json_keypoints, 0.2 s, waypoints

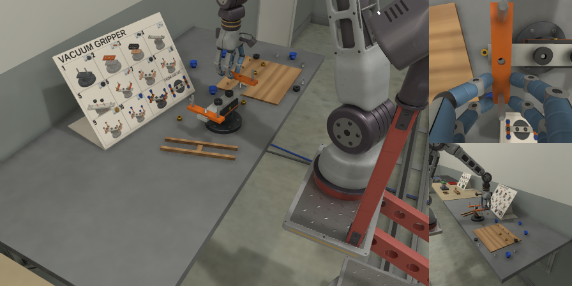R 738 -172 138, 0 0 -100, 11 99 0, 19, tips 19 -16 146, 18 19 146, -18 18 147, -18 -17 146. Base. Camera 270 809 750, 36 -67 -65, -88 -47 0
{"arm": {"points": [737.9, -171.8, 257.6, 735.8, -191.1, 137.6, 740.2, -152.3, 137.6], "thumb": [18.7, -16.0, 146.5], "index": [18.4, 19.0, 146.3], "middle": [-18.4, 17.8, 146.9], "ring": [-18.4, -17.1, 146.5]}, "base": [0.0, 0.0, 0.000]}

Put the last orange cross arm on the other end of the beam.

{"arm": {"points": [737.9, -172.7, 249.4, 736.5, -184.9, 129.4, 739.3, -160.7, 129.4], "thumb": [18.6, -6.0, 142.5], "index": [18.4, 6.1, 141.5], "middle": [-18.4, 3.0, 140.8], "ring": [-18.4, -2.8, 141.6]}, "base": [0.0, -0.2, 0.000]}
